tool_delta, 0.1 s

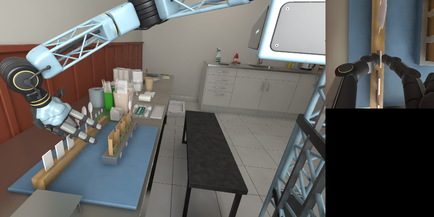R -346 367 581, 13 91 41, 99 -8 -13, 1, tips 0 -12 177, 30 125 157, 0 12 179, -30 122 159. Base. Camera 482, 2 37 93, 100 -7 0

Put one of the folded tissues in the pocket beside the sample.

R500500500500500500499t500503498i500496504m500495498r500499500 B500500500
